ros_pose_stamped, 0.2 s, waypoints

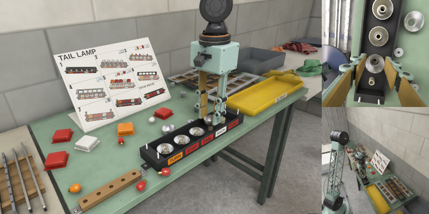R 585 -46 67, 0 0 -100, 76 -66 0, 48. Base. Camera 606 619 444, 19 -86 -46, -98 -19 -5
pose: {position: {x: 0.5852, y: -0.0465, z: 0.0672}, orientation: {x: -0.910, y: -0.415, z: -0.001, w: 0.000}}
gripper: {position: 0.0478}
base: {forward: 0.0000, left: 0.0000, turn_left: 0.000}

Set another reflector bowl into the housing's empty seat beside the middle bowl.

pose: {position: {x: 0.5852, y: -0.0465, z: 0.0582}, orientation: {x: -0.910, y: -0.415, z: -0.002, w: 0.000}}
gripper: {position: 0.0448}
base: {forward: 0.0001, left: 0.0001, turn_left: 0.000}
